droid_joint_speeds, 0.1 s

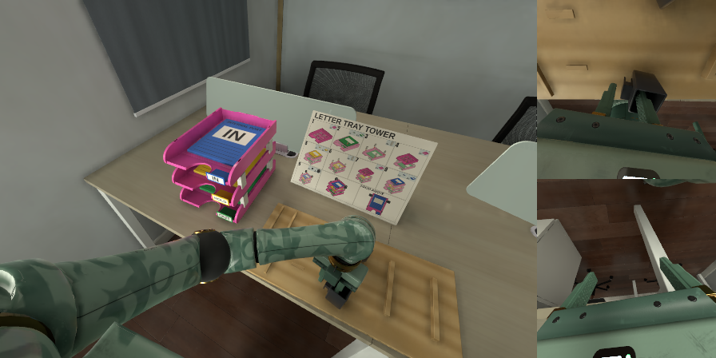R joints -45 -3 19 122 39 -59 -8, 169 -327 725, 41 0 -91, -2 100 -1, 110. L joints 49 -2 -69 75 82 -119 -95, 397 -48 812, -7 2 -100, -36 -93 0, 35. Torso joints 364. Base. Head 20 44. Camera 134 28 1405, 68 25 -69, 34 -94 0

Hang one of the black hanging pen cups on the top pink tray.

[0.00, 0.00, 0.00, 0.00, 0.00, 0.00, 0.00, 0.00, -0.04, -0.03, -0.03, -0.12, -0.12, 0.15, -0.13, 0.68, 0.000, 0.000, 0.000, 0.00, 0.00, 0.00]
